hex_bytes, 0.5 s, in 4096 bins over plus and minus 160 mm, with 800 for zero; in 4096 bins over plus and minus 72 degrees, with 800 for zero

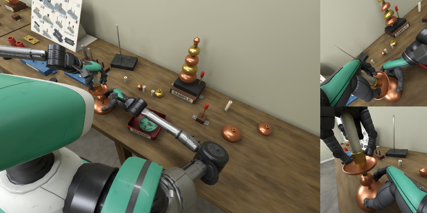R -216 682 548, -75 66 2, -7 -12 99, 57, tips 18 10 125, 24 81 125, 8 84 125, -10 41 62, -21 40 56. L -229 567 548, 1 100 -1, -56 0 -83, 35, tips 15 -22 125, 24 -72 125, 6 -72 125, -10 -40 66, -22 -39 59. Base. Camera 717, 5 79 62, 100 -6 0

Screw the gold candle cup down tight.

80280880080080080090280380E7FA8007FD8007FF7EF7F880080E7EE7FC7FF7EB7F67EF7F78057F61C1A2C800800800800800800800800800800800800800800800800800800
